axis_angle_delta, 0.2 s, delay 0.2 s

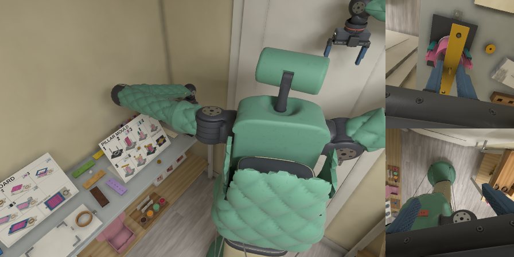R 347 -235 782, 0 0 -100, 0 -100 0, 110. L 666 480 140, 0 0 -100, 45 89 0, 24. Base. Camera -651 135 1289, 70 18 -69, 21 -98 -4

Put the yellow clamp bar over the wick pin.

right position: 0.0 0.0 0.0; rotation: 0.77 0.64 0.03 0.1
left position: -0.1 0.0 -0.3; gripper: 0.0
base: 0.0 0.0 0.0
